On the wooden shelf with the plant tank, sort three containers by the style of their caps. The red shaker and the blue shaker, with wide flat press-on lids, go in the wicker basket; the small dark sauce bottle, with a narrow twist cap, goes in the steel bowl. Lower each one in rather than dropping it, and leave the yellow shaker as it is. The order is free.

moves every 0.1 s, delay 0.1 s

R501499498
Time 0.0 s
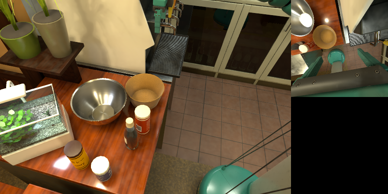C550 R516610443500600500526500597110e571552439

R501501499
R501507499e499507501
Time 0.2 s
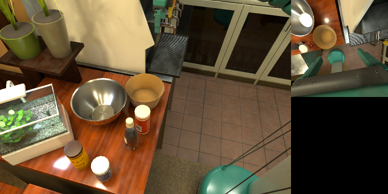C550 R516610443500600500526500597110e571552439

R501514498e499514500
R501520498e499521500
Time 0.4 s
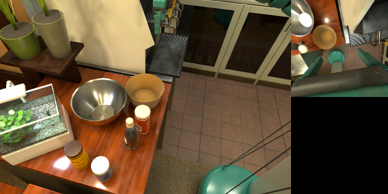C550 R516612443500600500526500597110e571554439

R501524499e500525501
R501527499e500527501
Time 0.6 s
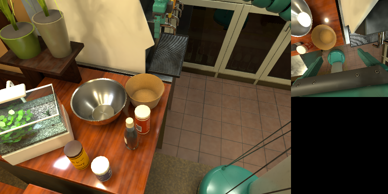C550 R516617443500600500526500597110e570558439

R502526498e499525500
R502523498e500524500
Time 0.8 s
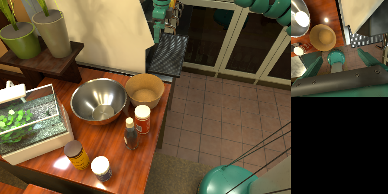C550 R516624443500600500526500597110e571564439

R501521498e499523500
R501521498e499523500
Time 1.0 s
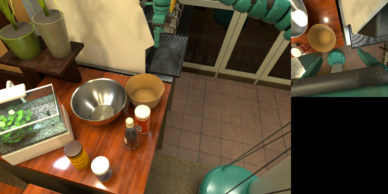C550 R516629443500600500526500597110e571569439

R501521498e499523500
R501522499e499523501
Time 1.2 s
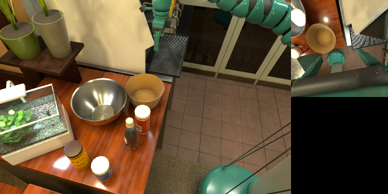C550 R516633443500600500526500597110e571574439

R501520499e499521501
R501514499e499516500
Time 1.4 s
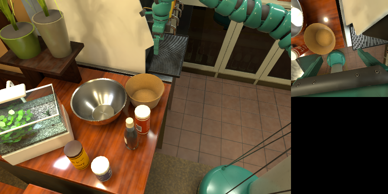C550 R516638443500600500526500597110e571579439

R501506498e498510500
hold
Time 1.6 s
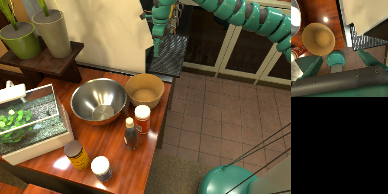C550 R516641443500600500526500597110e571583439

hold
hold
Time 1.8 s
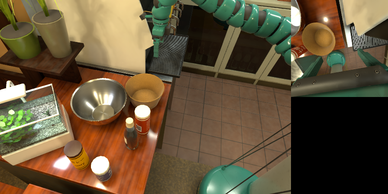C550 R516641443500600500526500597110e571584439

R501500499
R500500499500500500493
R495500492500499502500
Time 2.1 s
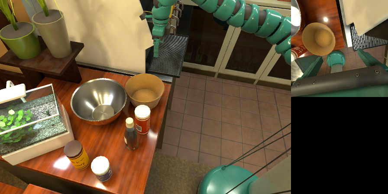C550 R516641443500600500526500597110e571584439

R488500483500497504486
R480501471500496507500e493511487
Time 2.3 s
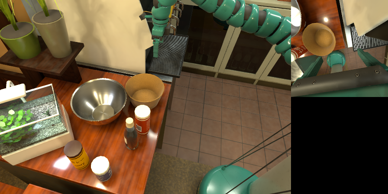C550 R515641442499600500525501597110e570584439

R473501462500494509493
R470501456500493511500
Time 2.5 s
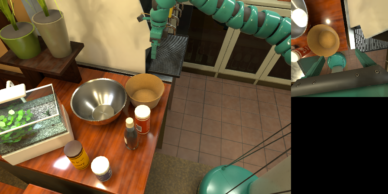C550 R511641437495600499522502597096e569586436

R469501453500493512493
R469500452499493513500
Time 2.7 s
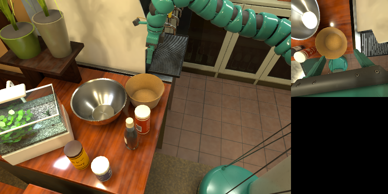C550 R505642428487599499517503598089e567588431

R470499451499493513493
R474499454499494513500
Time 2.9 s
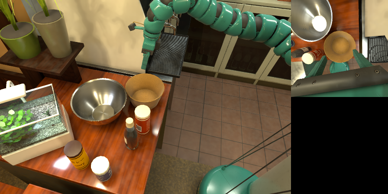C550 R498642418479598498512505599082e565589425

R479498458500495512500
R483498462500495511493
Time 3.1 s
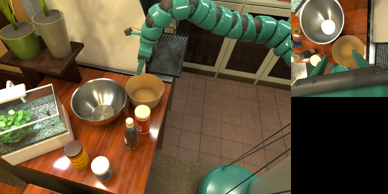C550 R492642408471596496507506600075e564591420

R487497468500495509500e491547467
R489499472499496508500e490549462
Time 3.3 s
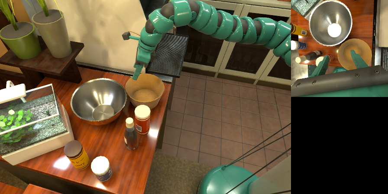C550 R489642400464593495502506600068e564595415

R491500474499498507500e493539461
R494501476500498506500e496528464
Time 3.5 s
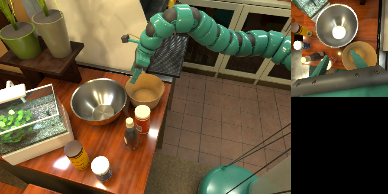C550 R486641395459591493499507600068e562604408

R495500477501498506494e497519468
R496498473501497507500e499520459
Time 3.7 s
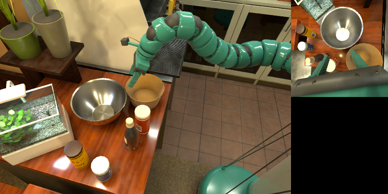C550 R485642390455589492497507600068e561610401

R498499466500496508500e502523450
R500500462500496509500e506523445
